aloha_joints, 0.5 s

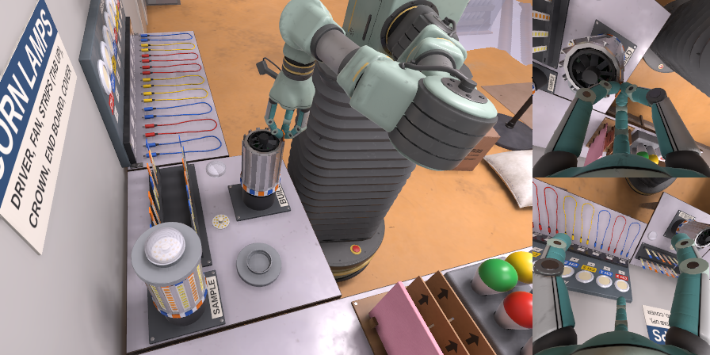R joints 128 4 -102 54 -103 133 92, 521 -22 1239, 0 0 -100, 0 100 0, 142, tips 0 -82 147, 71 41 147, -71 41 147. L joints 114 67 -103 139 -112 105 -72, 330 285 993, 5 -3 -100, -34 -94 1, 0, tips 0 7 146, 8 -5 147, -6 -3 146. Torso joints 341. Base. Camera 450 822 1449, -11 -66 -75, -99 9 7
[1.987, 1.176, -1.790, 2.433, -1.962, 1.841, -1.262, 0.00, 0.000, 0.007, 0.146, 0.008, -0.005, 0.147, -0.006, -0.003, 0.146, 2.236, 0.072, -1.776, 0.947, -1.800, 2.326, 1.604, 1.00, 0.000, -0.082, 0.147, 0.071, 0.041, 0.147, -0.071, 0.041, 0.147, 0.341, 0.000, 0.000, 0.000]

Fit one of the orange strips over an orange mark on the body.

[1.983, 1.174, -1.791, 2.436, -1.964, 1.837, -1.256, 0.08, 0.000, 0.015, 0.147, 0.015, -0.010, 0.147, -0.013, -0.007, 0.146, 2.236, 0.072, -1.776, 0.947, -1.800, 2.326, 1.604, 1.00, 0.000, -0.082, 0.147, 0.071, 0.041, 0.147, -0.071, 0.041, 0.147, 0.341, 0.000, 0.000, 0.000]
